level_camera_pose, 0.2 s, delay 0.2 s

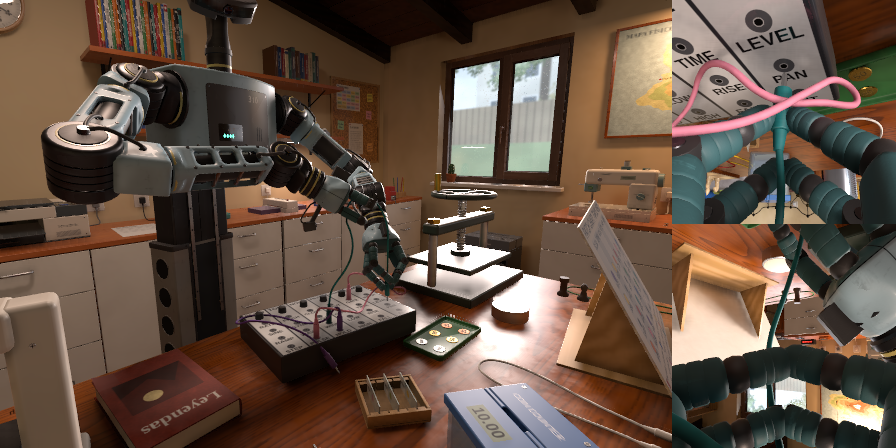R 78 123 740, 84 50 19, -22 0 98, 0, tips 19 -3 107, 19 6 110, -19 5 108, -19 -4 108. L 114 267 754, 14 77 -62, 97 1 24, 4, tips 18 8 129, 19 -12 130, -19 -5 130, -19 5 130. Base. Camera 1135, 0 18 98, 100 1 0
R520531435584550519478500598000t500500500i500500500m500500500r500500500 L528567438514577438597501524004t500500500i500500500m500500500r500500500 B500500500

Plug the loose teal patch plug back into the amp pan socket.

Rt500511491i500481479m500482482r500518482 L529567438514578439595506529000t500475484i500538472m500534471r500464470
